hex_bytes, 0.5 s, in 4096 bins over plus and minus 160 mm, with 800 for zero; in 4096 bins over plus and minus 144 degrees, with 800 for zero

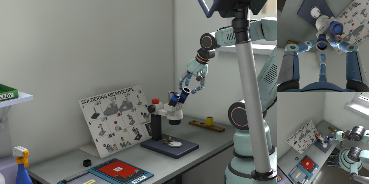R 208 364 1533, -35 86 38, -76 -50 42, 48, tips 0 -32 146, 27 16 146, -28 16 147. Base. Camera 673, -1 24 97, 100 4 0

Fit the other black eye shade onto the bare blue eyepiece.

AF8B177F38378297A6AAC800800800800800800800800800800800800
